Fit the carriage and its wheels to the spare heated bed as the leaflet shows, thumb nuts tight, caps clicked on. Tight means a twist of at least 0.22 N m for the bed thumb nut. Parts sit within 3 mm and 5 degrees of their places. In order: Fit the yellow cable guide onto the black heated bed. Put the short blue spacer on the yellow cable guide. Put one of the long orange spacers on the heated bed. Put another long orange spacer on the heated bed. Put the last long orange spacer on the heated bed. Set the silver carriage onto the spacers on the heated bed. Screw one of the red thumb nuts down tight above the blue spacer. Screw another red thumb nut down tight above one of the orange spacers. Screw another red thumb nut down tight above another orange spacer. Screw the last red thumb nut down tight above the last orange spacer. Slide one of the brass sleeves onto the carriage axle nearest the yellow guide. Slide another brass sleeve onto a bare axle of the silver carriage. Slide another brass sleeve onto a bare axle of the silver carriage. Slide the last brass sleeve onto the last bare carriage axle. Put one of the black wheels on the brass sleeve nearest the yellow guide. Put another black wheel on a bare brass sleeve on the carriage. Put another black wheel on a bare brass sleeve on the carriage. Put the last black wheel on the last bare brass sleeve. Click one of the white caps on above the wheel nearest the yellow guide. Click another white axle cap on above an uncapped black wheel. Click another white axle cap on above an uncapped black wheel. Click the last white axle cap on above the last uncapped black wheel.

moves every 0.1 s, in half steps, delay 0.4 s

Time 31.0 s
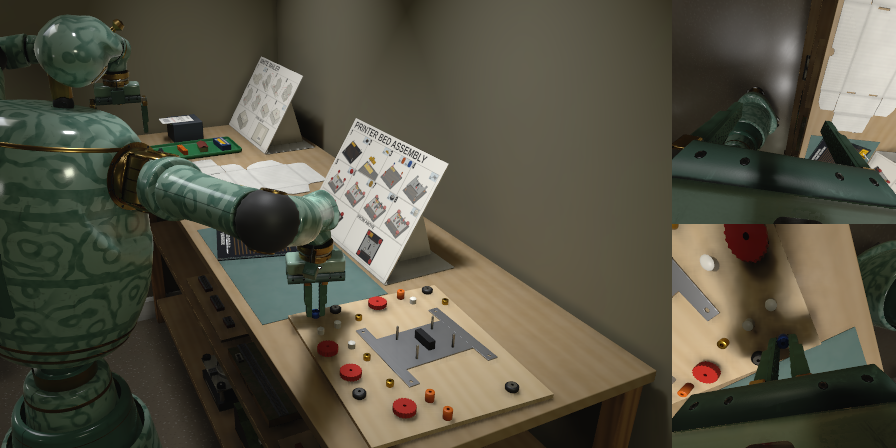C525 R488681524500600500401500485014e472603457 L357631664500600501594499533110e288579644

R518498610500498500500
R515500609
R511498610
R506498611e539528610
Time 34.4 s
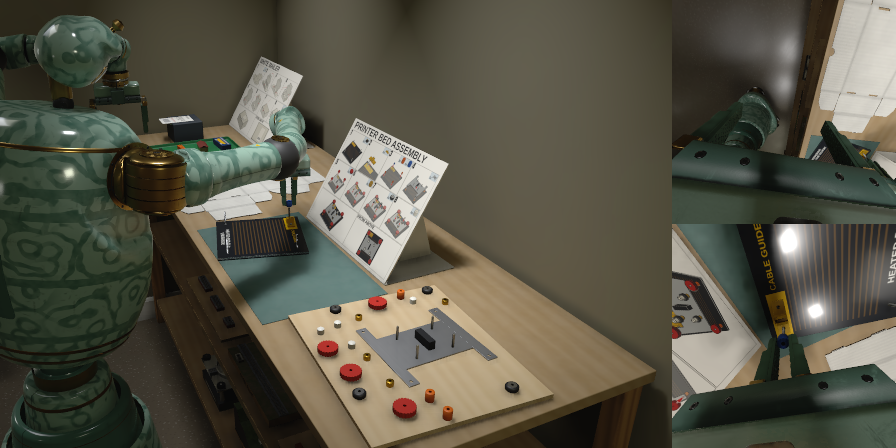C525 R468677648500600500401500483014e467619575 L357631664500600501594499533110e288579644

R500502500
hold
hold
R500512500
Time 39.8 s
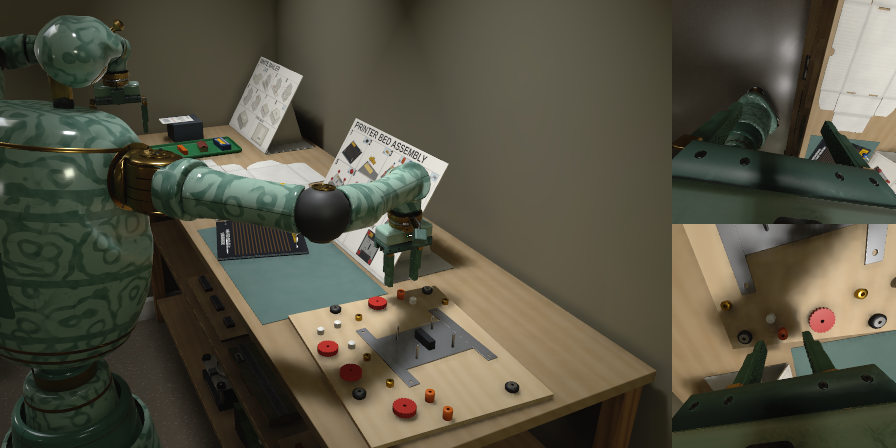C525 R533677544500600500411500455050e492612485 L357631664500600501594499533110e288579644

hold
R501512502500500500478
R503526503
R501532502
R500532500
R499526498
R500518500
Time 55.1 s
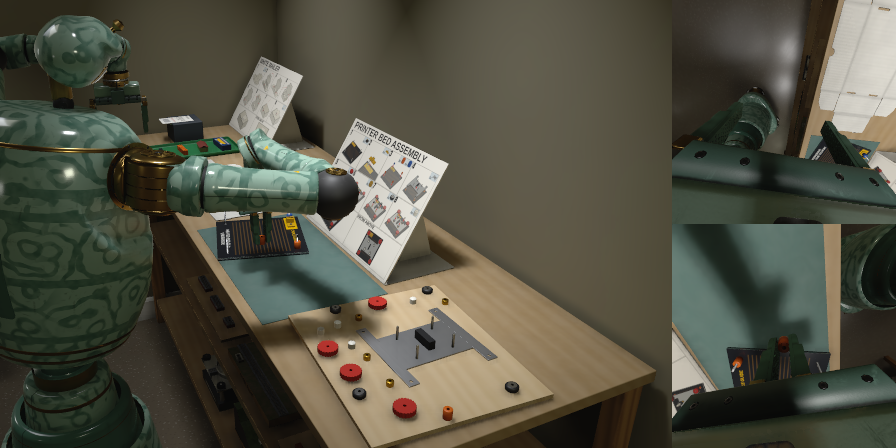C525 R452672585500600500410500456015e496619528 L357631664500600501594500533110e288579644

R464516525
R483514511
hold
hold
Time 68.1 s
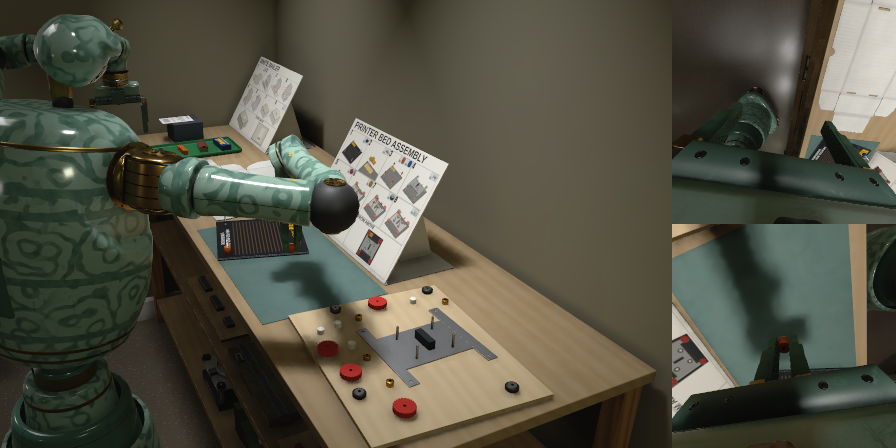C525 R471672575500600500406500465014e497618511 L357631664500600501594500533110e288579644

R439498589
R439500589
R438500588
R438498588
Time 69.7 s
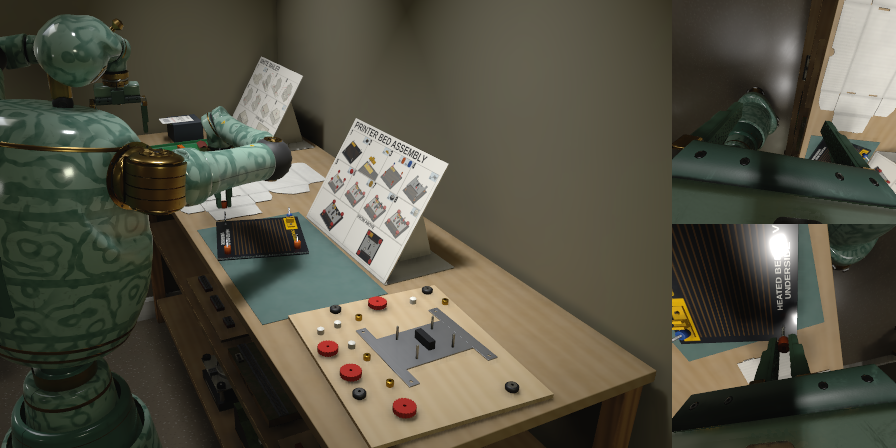C525 R426675640500600500406500465014e463621578 L357631664500600501594500533110e288579644

hold
hold
hold
R502498499
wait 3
R499504498
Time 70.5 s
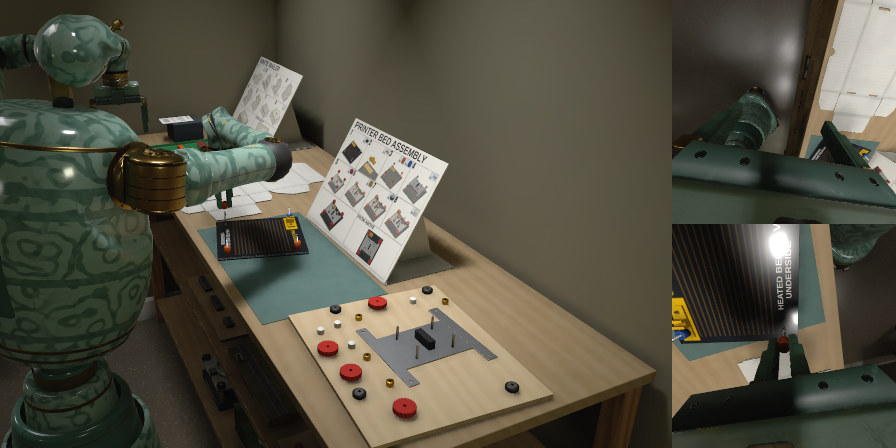C525 R426675640500600500406500465014e463621578 L357631664500600501594499533110e288579644

R499510498
R499512498
R499508498
R500508500
R500510500
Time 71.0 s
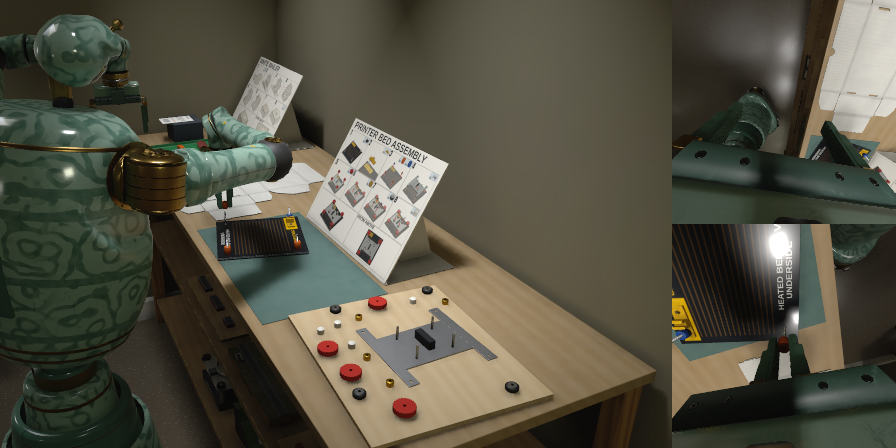C525 R427676640500600500406500465014e463621578 L357631664500600501594499533110e288579644

R500508500
hold
hold
R499514498
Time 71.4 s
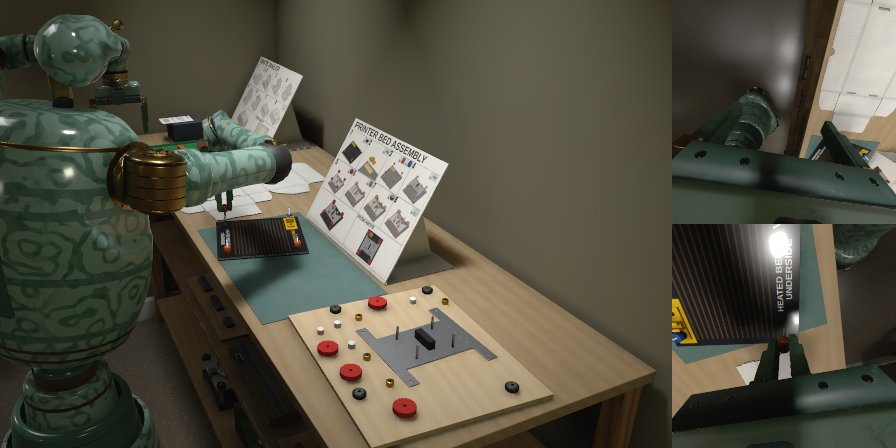C525 R426678640500600500406500465014e463623577 L357631664500600501594499533110e288579644

R499528498
R500532500
R500526500
R500520500
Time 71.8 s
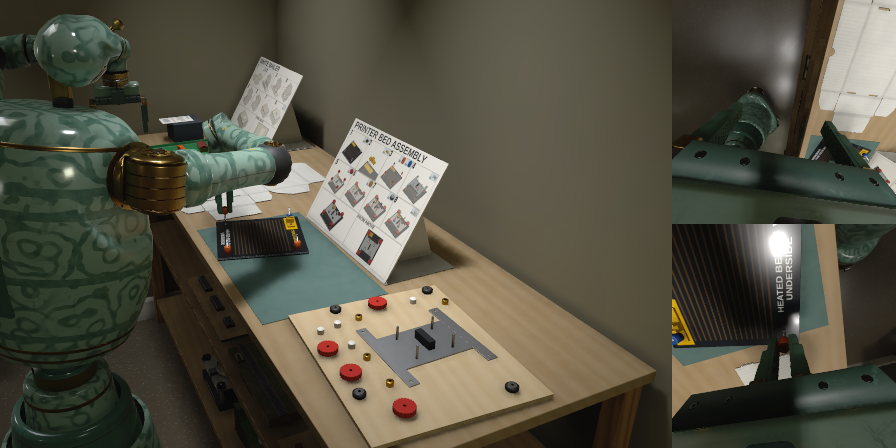C525 R426679640500600500406500465014e463624577 L357631664500600501594499533110e288579644

R500516500
hold
hold
hold
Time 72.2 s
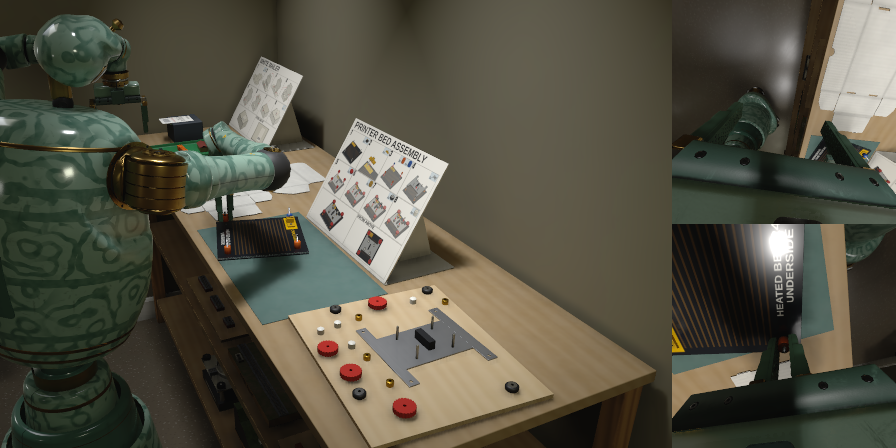C525 R426686640500600500406500465014e462627577 L357631664500600501594499533110e288579644

R500500500500500500513
hold
hold
hold
hold
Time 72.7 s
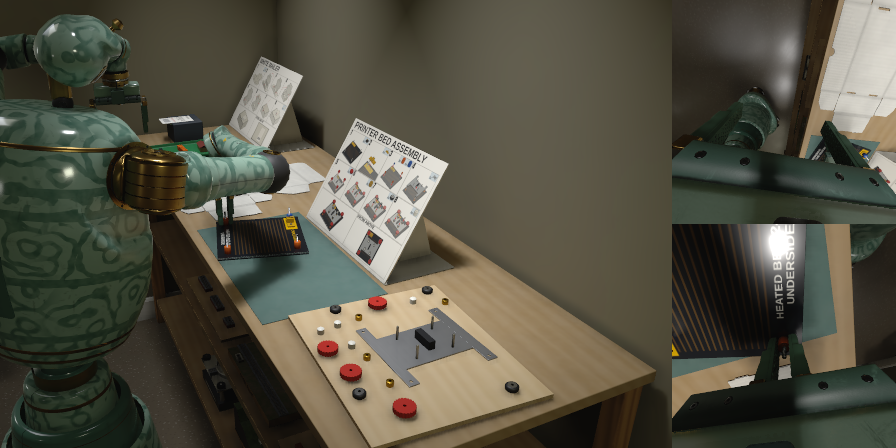C525 R426687640500600500406500465014e462628577 L357631664500600501594499533110e288579644

hold
R500472497
R502446493500500500508e513476500
R518438475e533472483
R539446453500498500500e553474464
R556468430e568484444
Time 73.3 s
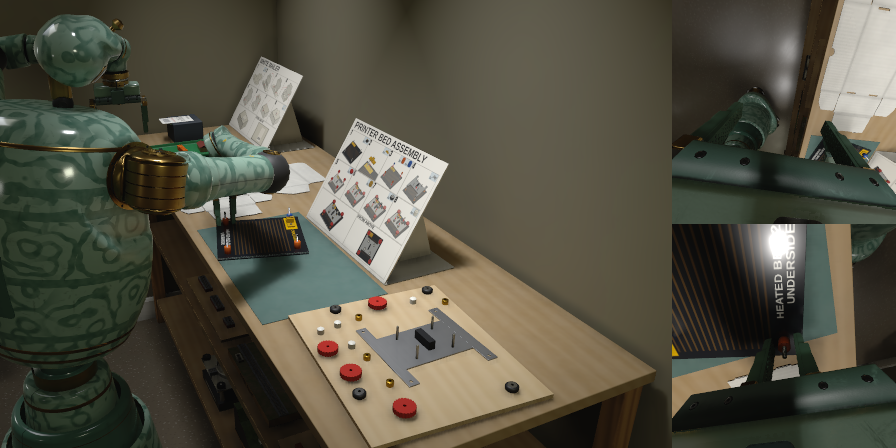C525 R426687640500600500406500465027e462626577 L357631664500600501594499533110e288579644

R566488417e575496428
R568500413499498498500e570502419
R570502411
R570500411497498500500
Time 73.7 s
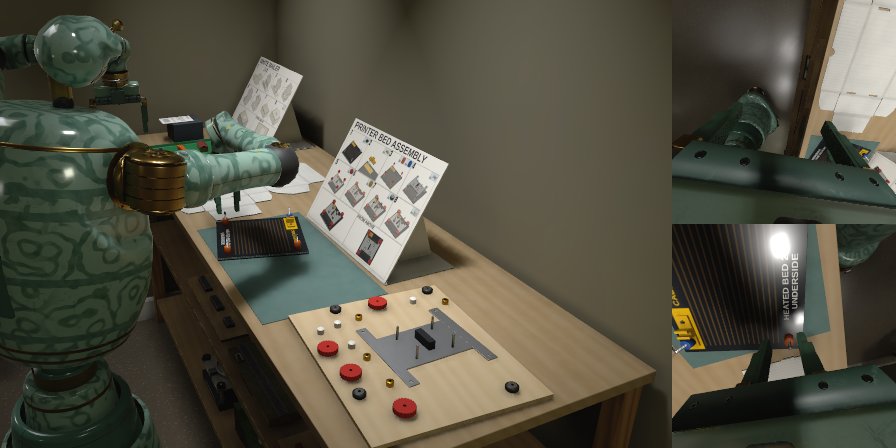C525 R430676635500600500407500464035e469622573 L357631664500600501594499533110e288579644

R571500410
R572500412498498501500
R570500411
R570502411
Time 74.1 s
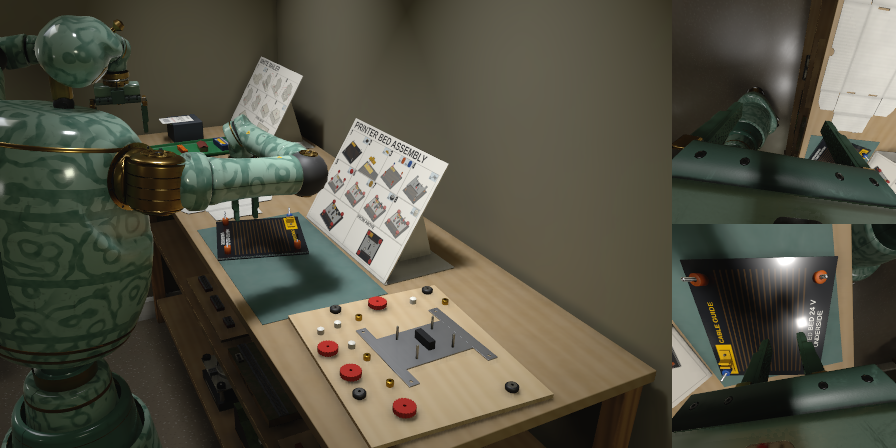C525 R447674615500600501407501463035e487621551 L357631664500600501594499533110e288579644

R570502411497498500500
R570500411
R570500411499498498500
R570502411
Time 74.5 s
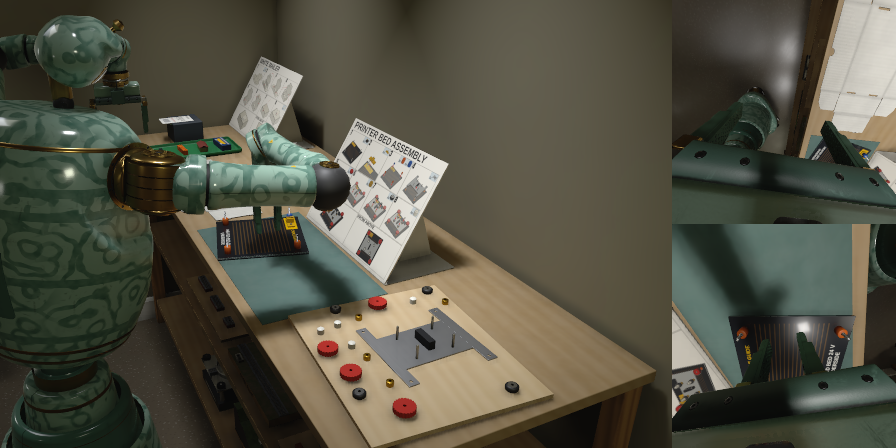C525 R462674596500600501408500461035e496620528 L357631664500600501594499533110e288579644

R571502413498498501500
R569500414498498501500
R569498414
R568500413499498498500
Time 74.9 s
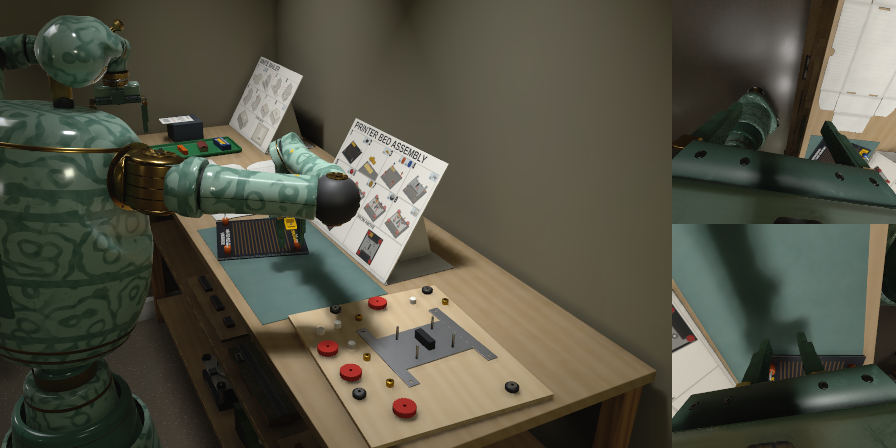C525 R477674577500600501408501460035e497616505 L357631664500600501594499533110e288579644

R568500413
R569500414500498500500
R571498416
R569500414
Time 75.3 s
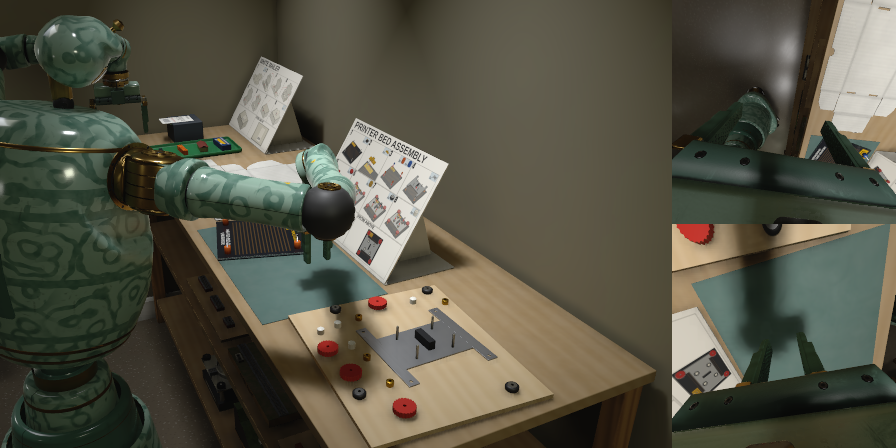C525 R490674561499600500409500459035e493614489 L357631664500600501594499533110e288579644

R568500416499498498500
R569500414
R569498414e477496469
R569498414500498500500
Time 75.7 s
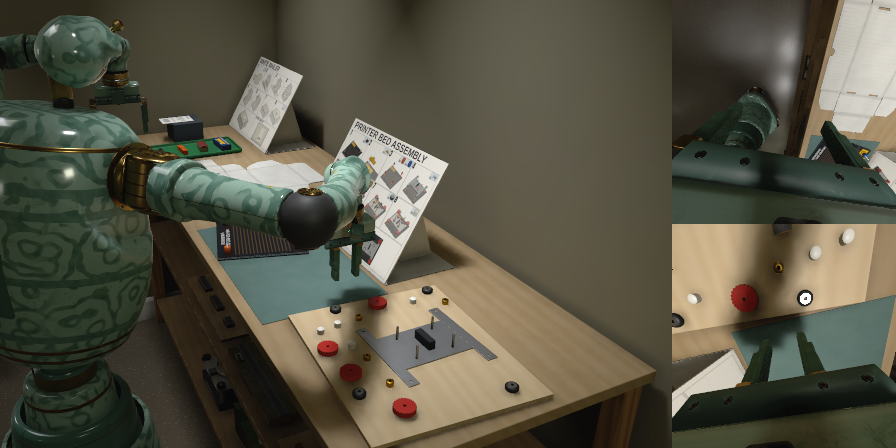C525 R508675540499600501409500458035e484609471 L357631664500600501594499533110e288579644

R569500414
R565502418
R561500426499498498500
R550502441
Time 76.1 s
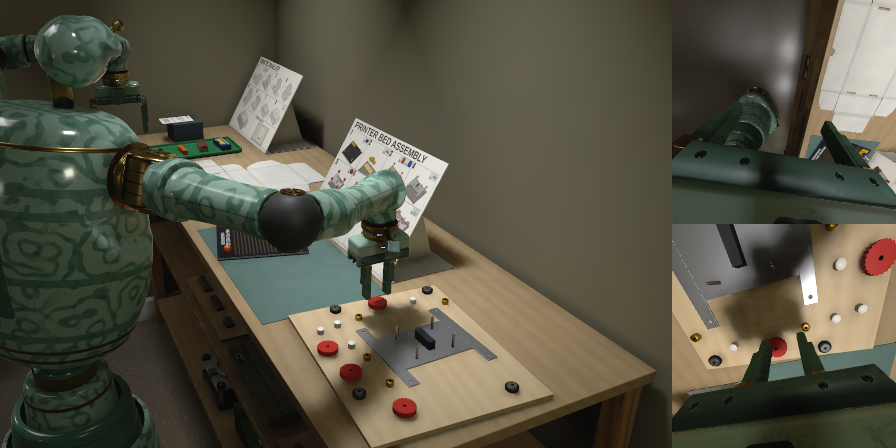C525 R523674522500600501410500457035e479607464 L357631664500600501594499533110e288579644

R534504459
R516504479
hold
hold
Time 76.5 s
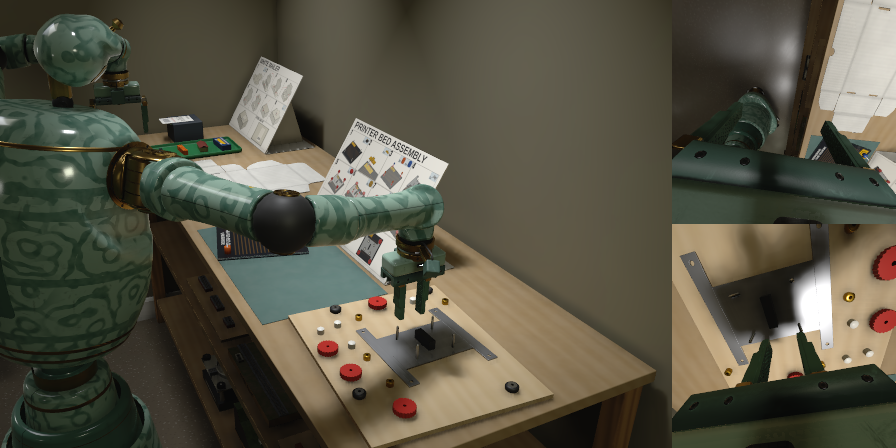C525 R536675504499600501411500455035e479606463 L357631664500600501594499533110e288579644

R500498500
hold
hold
hold
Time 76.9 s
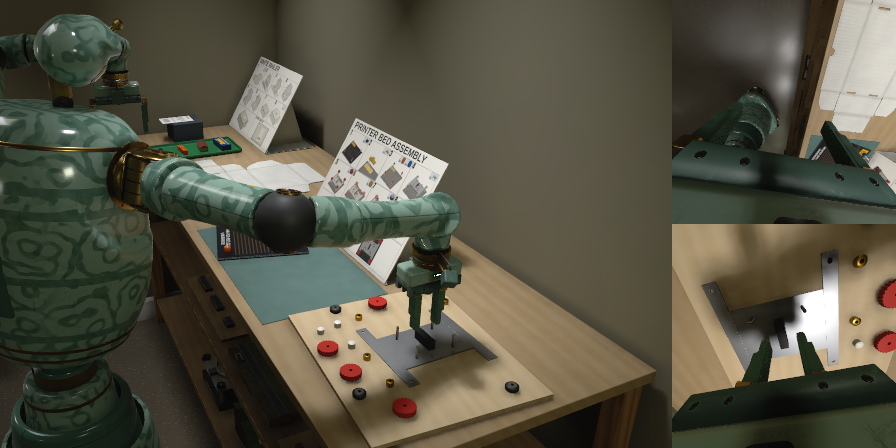C525 R540675500500600500411500455035e479606464 L357631664500600501594499533110e288579644

hold
R501514504500502500490
R504530507
R504538505
R501538502
R500530500
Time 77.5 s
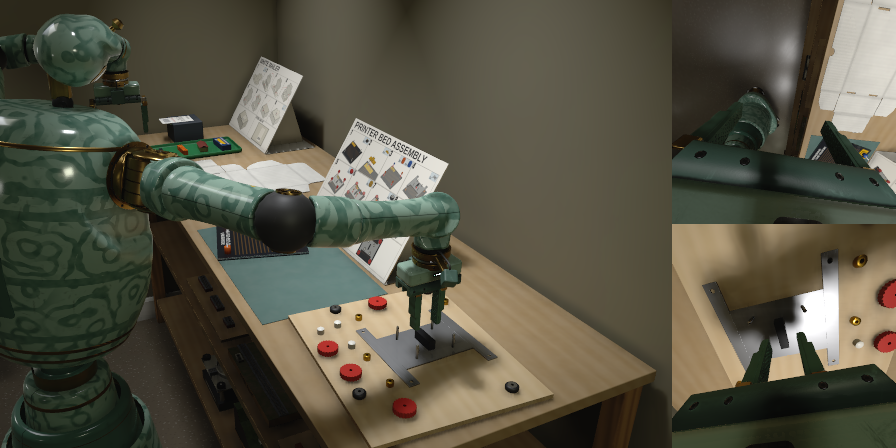C525 R540676500500600500411500455035e479606464 L357631664500600501594499533110e288579644

R500520500
R499510498
R499502498
hold
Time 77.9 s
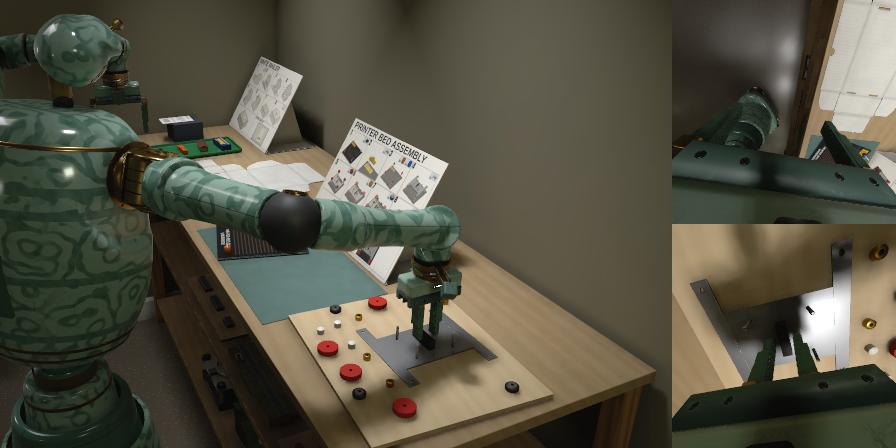C525 R540684501500600500410500456025e481608466 L357631664500600501594499533110e288579644

R500498500500500500474
hold
hold
hold
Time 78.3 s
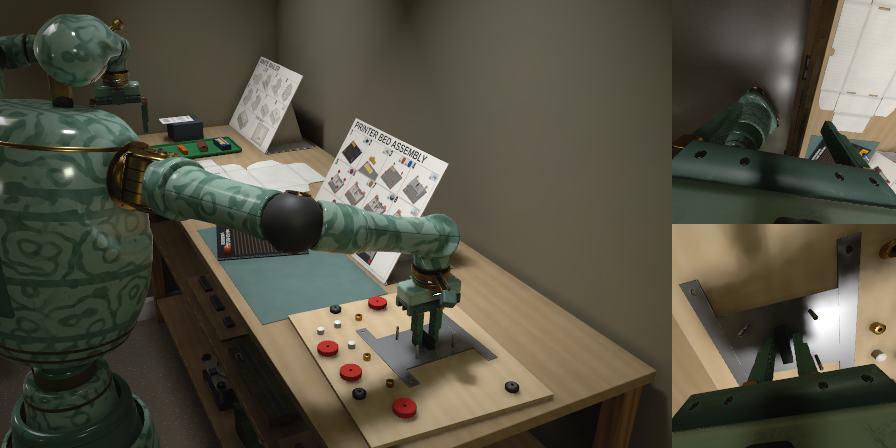C525 R540686501500600500410500456025e481608466 L357631664500600501594499533110e288579644

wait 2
R500474500
R500446500500498500500e490500488
R497418500500492500500
R497400500500488500500
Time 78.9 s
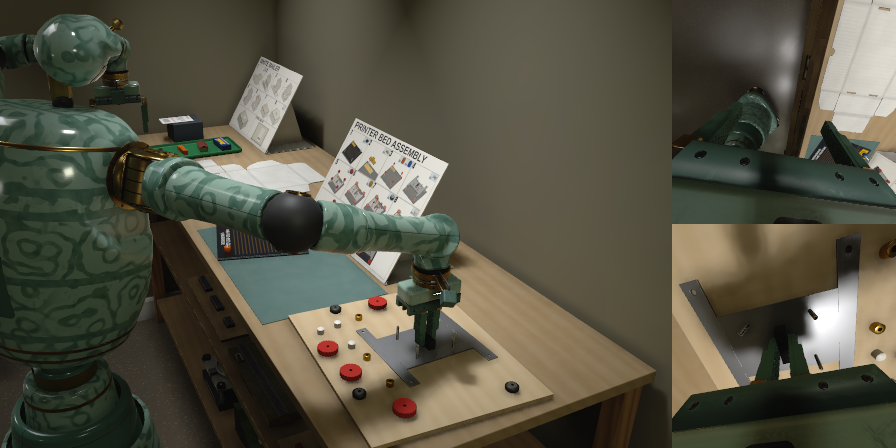C525 R540686501500600500410500456013e481608466 L357631664500600501594499533110e288579644

R494394505500482500500
R489400515500480500500
R469428541500480500500
R449460568500478500500
